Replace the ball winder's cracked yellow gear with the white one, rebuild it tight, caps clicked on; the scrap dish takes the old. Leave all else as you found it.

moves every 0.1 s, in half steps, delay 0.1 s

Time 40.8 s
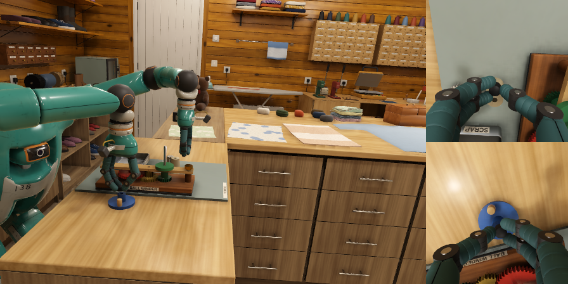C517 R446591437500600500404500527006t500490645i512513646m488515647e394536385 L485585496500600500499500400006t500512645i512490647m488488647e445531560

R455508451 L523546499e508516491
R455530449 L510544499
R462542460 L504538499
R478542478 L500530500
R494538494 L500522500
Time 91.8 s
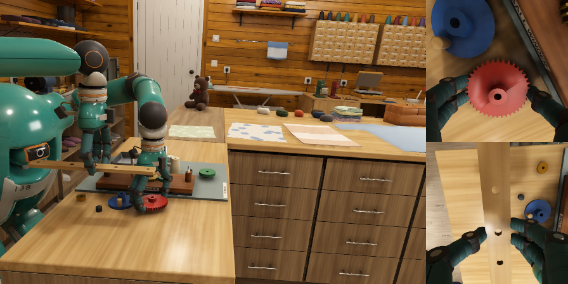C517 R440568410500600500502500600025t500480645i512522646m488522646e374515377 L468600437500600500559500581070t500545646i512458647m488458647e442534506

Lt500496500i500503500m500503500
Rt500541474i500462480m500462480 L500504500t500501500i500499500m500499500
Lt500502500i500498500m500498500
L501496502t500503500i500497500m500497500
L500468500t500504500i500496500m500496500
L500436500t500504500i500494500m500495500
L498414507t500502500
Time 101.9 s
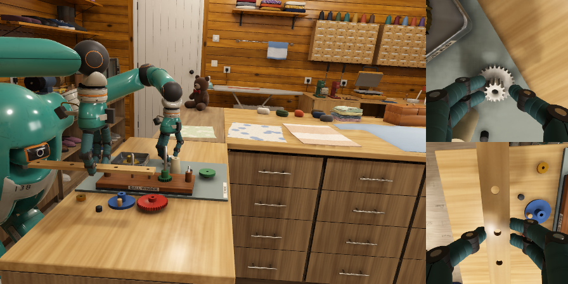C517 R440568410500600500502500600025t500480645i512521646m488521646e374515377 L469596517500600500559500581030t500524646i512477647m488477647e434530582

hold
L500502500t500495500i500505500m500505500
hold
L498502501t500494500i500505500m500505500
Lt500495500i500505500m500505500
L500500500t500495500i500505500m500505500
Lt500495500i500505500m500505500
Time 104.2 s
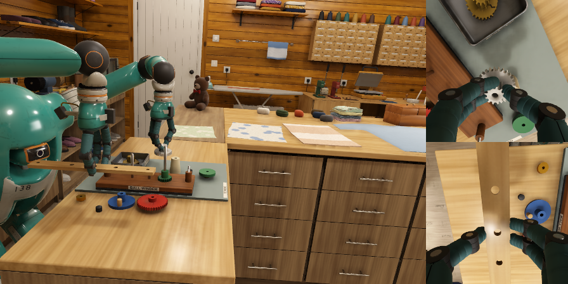C517 R440568410500600500502500600025t500480645i512521646m488521646e374515377 L465577492500600501559499581008t500514645i512495645m488483647e439520562

L482484403
L482500411e504490419
L489524445e503500451
L495538477498500501500e507510481
L499530496
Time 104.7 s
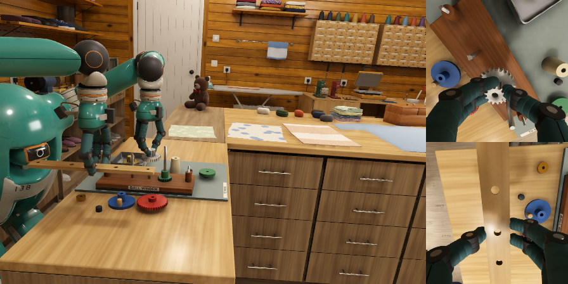C517 R440568410500600500502500600025t500480645i512521646m488521646e374515377 L460575468500600501559499581008t500514645i512495646m488483647e442517540

hold
Lm500512495
hold
L500500500
L498506501
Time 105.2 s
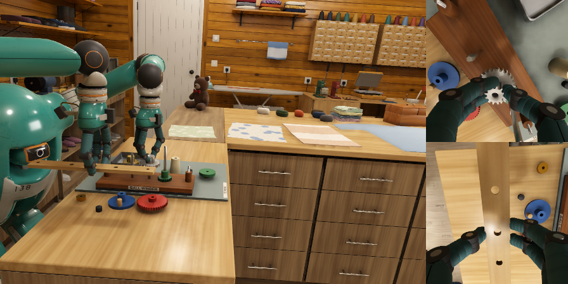C517 R440568410500600500502500600025t500480645i512521646m488521646e374515377 L460579468500600500559500581008t500514645i512495646m488484647e442519540

L496512501
L496512501
L498510501
L500510500
L500512500m500512496
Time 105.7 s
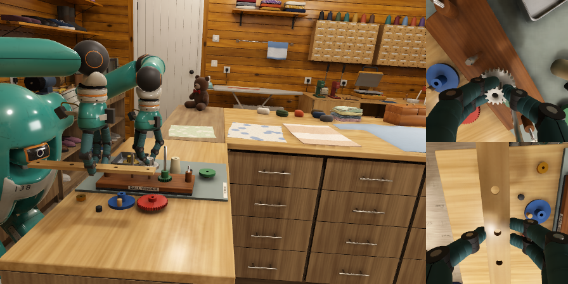C517 R440568410500600500502500600025t500480645i512521646m488521646e374515377 L459581468500600500559500581007t500514645i512495646m488484647e443519540

hold
L500502500
hold
hold
L500522500
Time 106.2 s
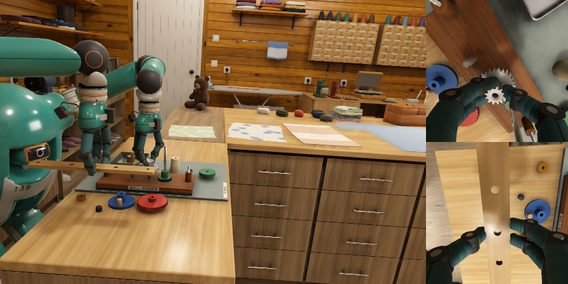C517 R440568410500600500502500600025t500480645i512521646m488521646e374515377 L459583468500600500559500581008t500514645i512495646m488483647e443520540

L500544500
L500542500
L501528497m500513495
L501514497t500490496m500514495
Lt500489495i500503499m500514494
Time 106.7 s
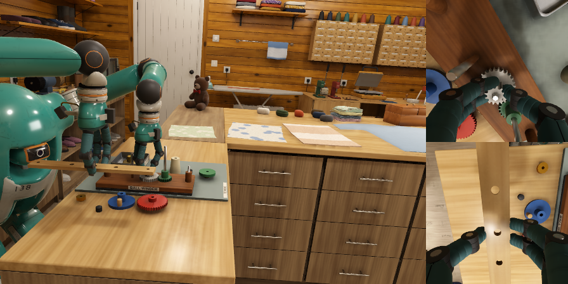C517 R440568410500600500502500600025t500480645i512521646m488521646e374515377 L459591468500600500559500581008t500514645i512495646m488484647e445523540

Lt500488495m500514495
hold
Lt500491496i500501499m500511496
Lt500497499i500501500m500504499
L501502497t500501500i500499500m500499500
L501500497t500502500i500497500m500498500
L502496499t500503500i500496500m500497500
L502472499t500504500i500495500m500496500
L501444497t500513500i500479501m500488500
L500426500t500519500i500467500m500481500
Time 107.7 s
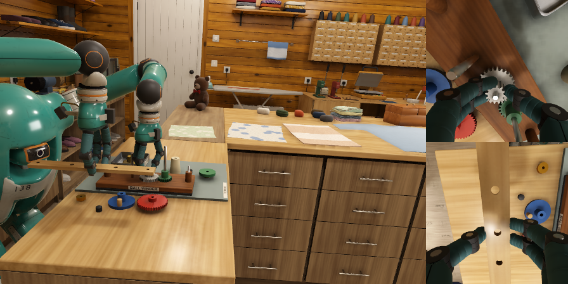C517 R440568410500600500502500600025t500480645i512521646m488521646e374515377 L459589468500600500559500581014t500518645i512492646m488481646e444522540

L499420498t500524500i500467501m500475500
L503414489t500526500i500470500m500472500
L507418475t500519500i500481500m500480500
L515442447m500490500
L522472424e486494410
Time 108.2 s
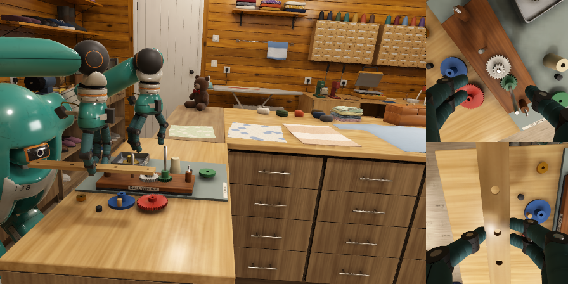C517 R440568410500600500502500600025t500480645i512521646m488521646e374515377 L460567465500600500559500581082t500549646i512452647m488449647e441515537

L525506412
L525530412t500501500
L522554424
L520568437
L513580456
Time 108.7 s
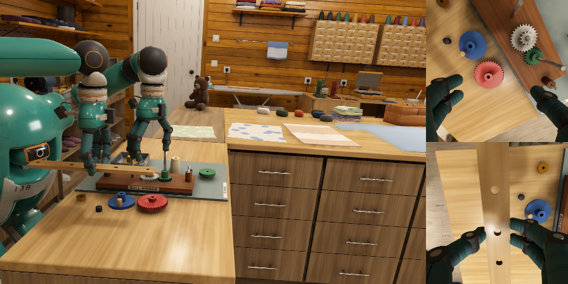C517 R440568410500600500502500600025t500480645i512521646m488521646e374515377 L466570443499600500559500581089t500554646i512447647m488447647e438520512

Rt500541474i500463480m500463480 L507586475
L503576491
L501556497
L500528500
L500510500
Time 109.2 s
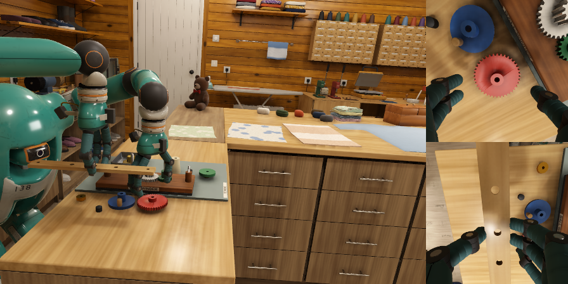C517 R440568410500600500502500600025t500480645i512521646m488522646e374515377 L468590437500600500559500581089t500554646i512447647m488447647e441530506

hold
hold
L499520503
L499540504
L499544503
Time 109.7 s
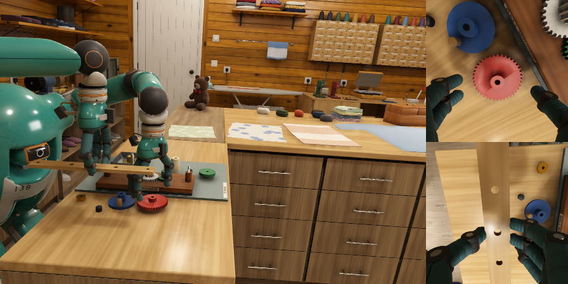C517 R440568410500600500502500600025t500480645i512521646m488522646e374515377 L468593437500600500559500581089t500554646i512447647m488447647e441531506

L500534500
L500518500
L500506500
hold
hold
Lt500496500i500504500m500503500
